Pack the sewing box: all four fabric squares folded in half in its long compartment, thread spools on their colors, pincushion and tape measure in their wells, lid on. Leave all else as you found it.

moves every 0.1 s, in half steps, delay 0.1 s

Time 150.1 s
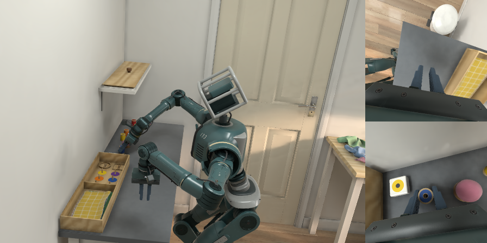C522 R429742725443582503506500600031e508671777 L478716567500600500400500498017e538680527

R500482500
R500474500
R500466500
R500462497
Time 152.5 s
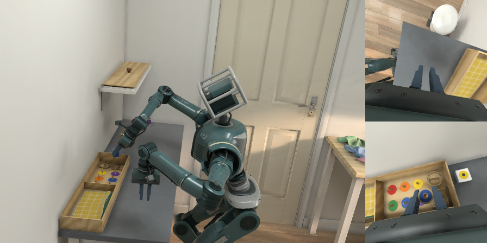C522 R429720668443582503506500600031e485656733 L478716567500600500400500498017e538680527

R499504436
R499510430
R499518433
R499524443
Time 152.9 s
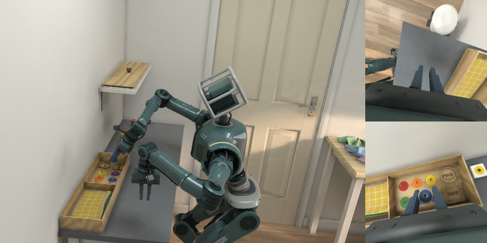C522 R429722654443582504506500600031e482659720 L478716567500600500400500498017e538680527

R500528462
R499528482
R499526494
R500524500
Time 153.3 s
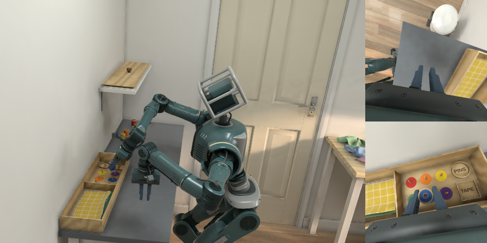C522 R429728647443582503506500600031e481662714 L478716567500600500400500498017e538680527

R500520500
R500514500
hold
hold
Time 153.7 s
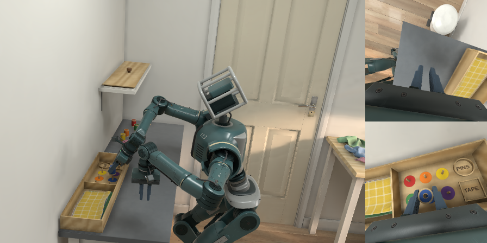C522 R429731647443582503506500600031e480664714 L478716567500600500400500498017e538680527

hold
R500500500
hold
R502502501
R502504501
R502506501
R502508501
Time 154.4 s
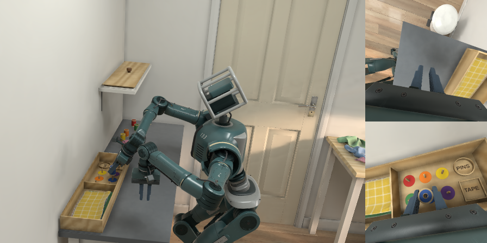C522 R429732647443582503506500600031e480664714 L478716567500600500400500498017e538680527

R502508501
R500510500e501498498
R500510500
R500508500
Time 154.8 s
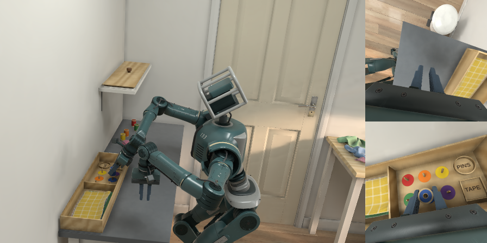C522 R429734647443582503506500600031e480664714 L478716567500600500400500498017e538681527

R500506500
R500506500
hold
hold
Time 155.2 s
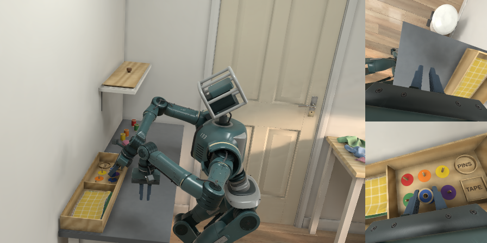C522 R429735647443582503506500600031e480665714 L478716567500600500400500498017e538681527

hold
R500502500
R500506500
R500510500
R500514500
R500514500
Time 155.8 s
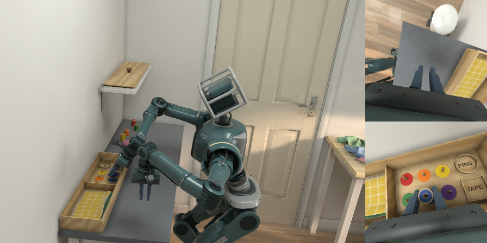C522 R429737647443582503506500600031e480666713 L478716567500600500400500498017e538681527

R500514500
R500510500
R500506500
R500504500
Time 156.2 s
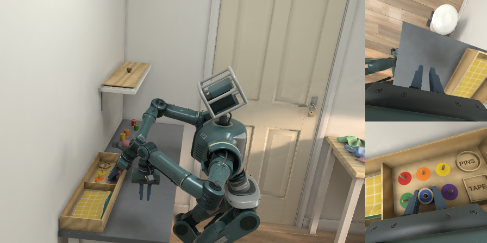C522 R429740647443582503506500600031e479667713 L478716567500600500400500498017e538681527

hold
hold
hold
R501500498500500500513
hold
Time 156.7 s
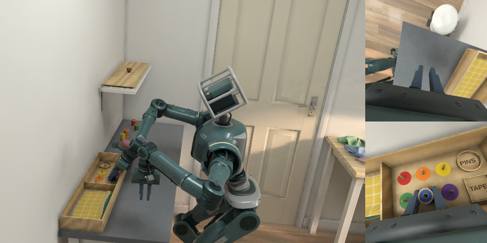C522 R429740647443582503506500600031e479668713 L478716567500600500400500498017e538681527

R500500500
hold
hold
hold
R500496500
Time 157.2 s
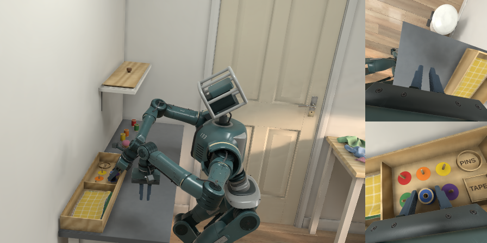C522 R429740647443582503506500600044e479668713 L478716567500600500400500498017e538681527

R500488500
R500480500
R500472500
R500464500
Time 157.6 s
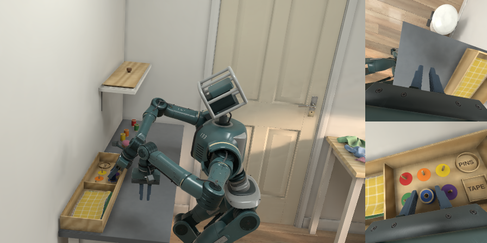C522 R429736647443582503506500600044e480666714 L478716567500600500400500498017e538681527

R499458504
R500454520
R498452542
R500464558
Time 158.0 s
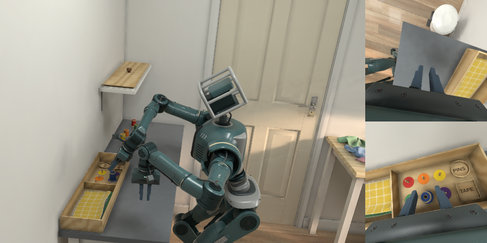C522 R429726652443582503506500600044e481660719 L478716567500600500400500498017e538681527

R498476567e515476562
R499486570
R500492571
R501494574
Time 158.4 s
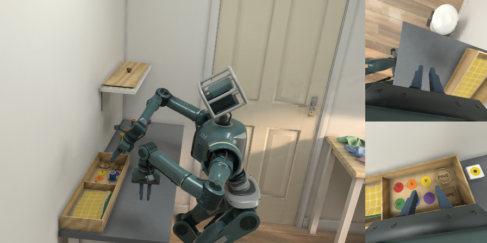C522 R429722667443582503505500600044e485657733 L478716567500600500400500498017e538680527

R502494575
R503496578
R503496581e531498567
R503498581e534500564
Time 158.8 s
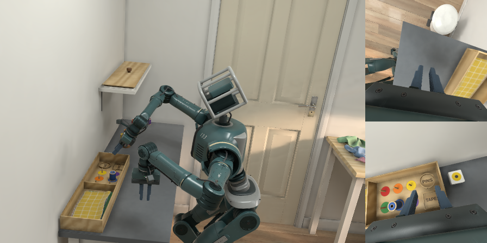C522 R429721684443582503506500600044e490657749 L478716567500600500400500498017e538680527

R501498580500500500503e536504564
R501498580e539506561
R501498580
R501500580
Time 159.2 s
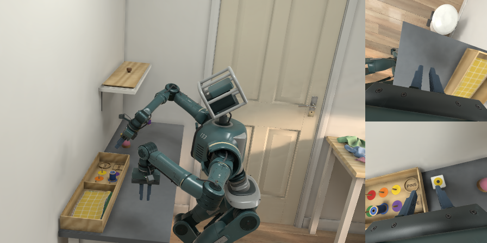C522 R429721701442582503505500600047e499658762 L478716567500600500400500498017e538681527

R500500578
R498500577
R498502574501500498503e539512541
R495504578e539512538
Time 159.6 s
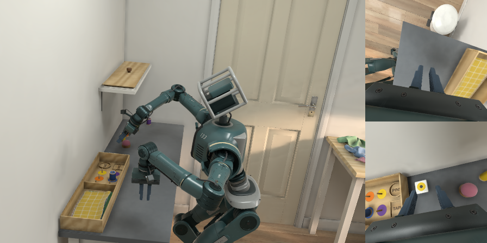C522 R428721718443582503505500600050e507662773 L478716567500600500400500498017e538681527

R492504575e539516535
R491504579e538518532
R493506578
R492506575
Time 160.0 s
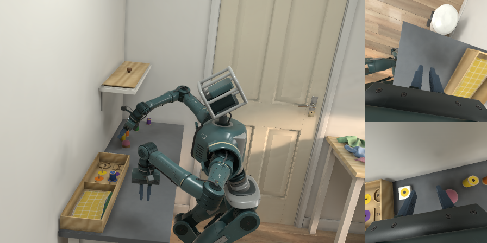C522 R426722735443582503505500600050e515666781 L478716567500600500400500498017e538681527

R492510575500500500503
R492508575
R495508575
R496510570
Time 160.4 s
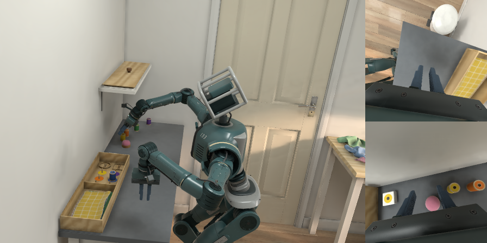C522 R425724752443582503505500600053e522671785 L478716567500600500400500498017e538681527

R496514563e521510512
R500516556e517506508
R499516547
R499514537
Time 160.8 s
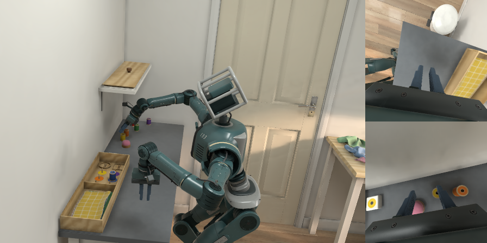C522 R424727764443582503505500600053e526673788 L478716567500600500400500498017e538681527

R499514530
R500510520
R500506510
R499502504
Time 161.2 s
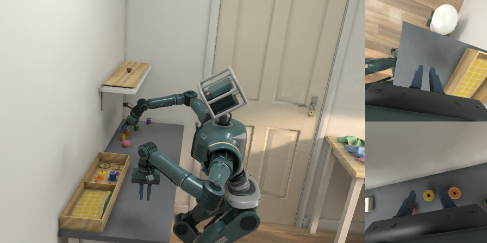C522 R424729769443582503505500600053e527674788 L478716567500600500400500498017e538681527

hold
hold
hold
R500504500
R500510500
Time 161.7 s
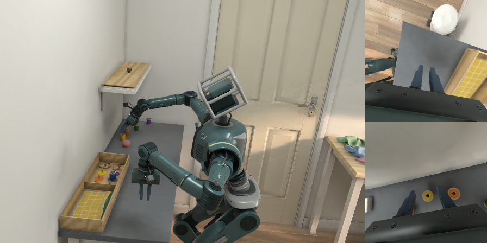C522 R424729769443582503505500600053e527674788 L478716567500600500400500498017e538681527

R500520500e499512502
R501528498e499514502
R502530501e497510500
R500528500
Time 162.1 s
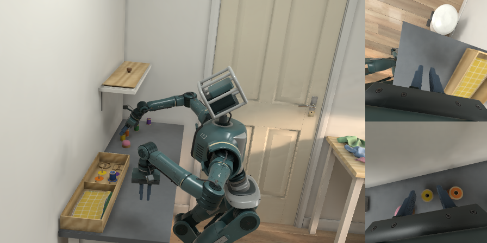C522 R424735769443582503505500600053e526677788 L478716567500600500400500498017e538681527

R498530499
R500530500
R500522500
R501514498
